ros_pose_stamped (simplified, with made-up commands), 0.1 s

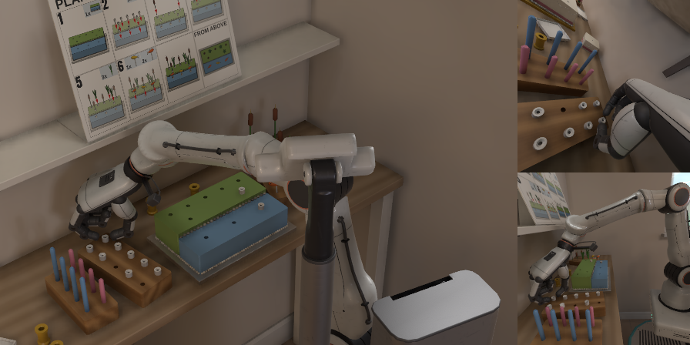R 574 340 44, 11 0 -99, 37 93 4, 9, tips 24 45 155, 25 89 156, 9 61 105, -14 57 94, -30 55 84. Base. Camera -924 670 1292, 74 -35 -58, -43 -90 0
pose: {position: {x: 0.5739, y: 0.3396, z: 0.0440}, orientation: {x: 0.190, y: 0.980, z: 0.010, w: 0.055}}
gripper: {position: 0.0088}
thumb: {thumb_x: 0.0245, thumb_y: 0.0450, thumb_z: 0.1545}
index: {index_x: 0.0250, index_y: 0.0888, index_z: 0.1565}
middle: {middle_x: 0.0088, middle_y: 0.0614, middle_z: 0.1049}
ring: {ring_x: -0.0138, ring_y: 0.0569, ring_z: 0.0942}
little: {little_x: -0.0300, little_y: 0.0552, little_z: 0.0845}
base: {forward: 0.0000, left: 0.0000, turn_left: 0.000}

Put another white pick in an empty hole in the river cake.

pose: {position: {x: 0.5742, y: 0.3393, z: 0.0399}, orientation: {x: 0.189, y: 0.980, z: 0.010, w: 0.055}}
thumb: {thumb_x: 0.0243, thumb_y: 0.0446, thumb_z: 0.1545}
index: {index_x: 0.0250, index_y: 0.0885, index_z: 0.1563}
middle: {middle_x: 0.0092, middle_y: 0.0619, middle_z: 0.1050}
ring: {ring_x: -0.0139, ring_y: 0.0570, ring_z: 0.0942}
little: {little_x: -0.0297, little_y: 0.0551, little_z: 0.0845}
base: {forward: 0.0001, left: -0.0001, turn_left: 0.000}
